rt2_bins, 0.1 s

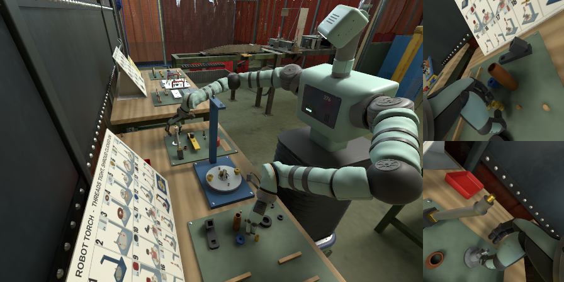R 667 -361 72, -1 0 -100, 99 -15 -1, 34, tips 12 16 104, 20 62 105, 5 62 105. L 515 243 14, 0 0 -100, -75 -66 0, 13, tips 14 -21 91, 14 -58 91, 6 -36 62. Base. Camera 781 569 624, -28 -79 -55, -95 32 1

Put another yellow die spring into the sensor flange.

0 128 128 128 128 128 128 148 128 128 128 128 128 128 128 128 128 128 128 128 128 128 128 236 128 128 128 128 128 128 128 128 128 128 128 128
